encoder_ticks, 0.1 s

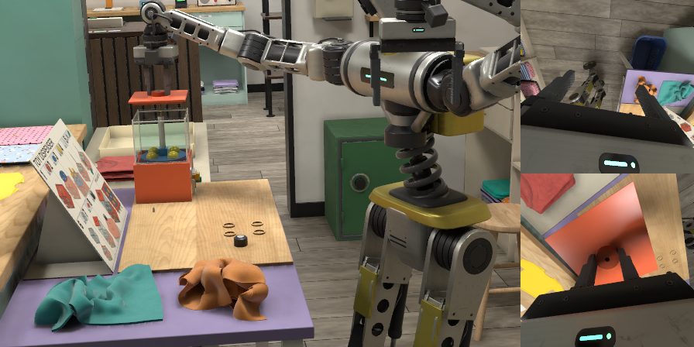R joints 85 77 -53 52 -111 114 101, 352 -659 301, 0 0 -100, -75 66 0, 38. L joints 170 66 -141 92 -62 114 -103, 340 420 444, 0 0 -100, 84 -54 0, 110. Torso joints 473. Base. Camera 1163 1461 697, -45 -85 -27, -88 47 -4
3014,2929,1441,2641,780,3343,3201,38,3980,2794,444,3098,1340,3348,872,110,473,0,0,2048

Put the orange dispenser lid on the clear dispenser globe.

3011,2931,1441,2643,783,3341,3202,0,3981,2795,444,3098,1340,3348,872,110,473,0,0,2048
